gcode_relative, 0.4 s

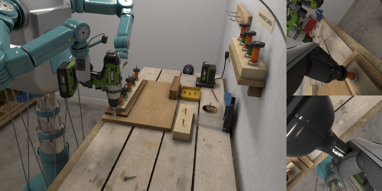R 346 -182 257, -8 73 -68, 7 -67 -74, 0, tips 20 57 110, 21 45 88, 5 37 79. L 390 27 139, 18 -3 -98, 0 100 -3, 0, tips 16 -40 124, 21 -49 125, 4 -52 125. Base. Camera 748 -1034 648, -20 88 -44, 97 24 3

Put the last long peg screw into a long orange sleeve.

T2 G91 G1 X0.0 Y0.0 Z0.0 A0.0 B0.0 C0.0 S32.2
T2 M100 (thumb) 0.2 17.1 0.2
T2 M100 (index) 0.1 -21.1 -1.1
T2 M100 (middle) 0.0 -17.0 -0.1
